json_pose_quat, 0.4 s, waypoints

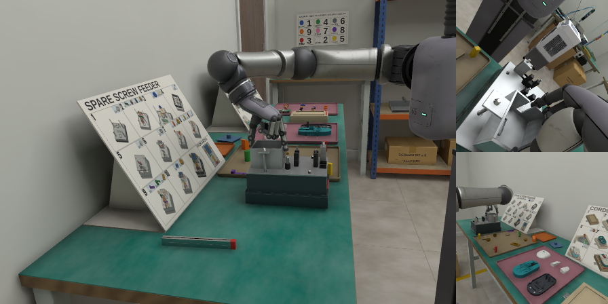R 473 -3 123, 0 -1 -100, -85 53 0, 47, tips 12 0 105, 12 80 106, 5 38 53, -8 35 47. Base. Camera 614 802 369, -6 -95 -30, -99 8 -6
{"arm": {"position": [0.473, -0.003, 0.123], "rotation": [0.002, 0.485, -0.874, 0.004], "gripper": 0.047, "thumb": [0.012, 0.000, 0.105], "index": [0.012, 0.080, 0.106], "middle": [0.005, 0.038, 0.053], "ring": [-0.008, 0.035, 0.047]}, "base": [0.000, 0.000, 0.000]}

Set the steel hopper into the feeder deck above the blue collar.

{"arm": {"gripper": 0.049, "thumb": [0.012, -0.003, 0.105], "index": [0.012, 0.082, 0.106], "ring": [-0.008, 0.036, 0.047]}}
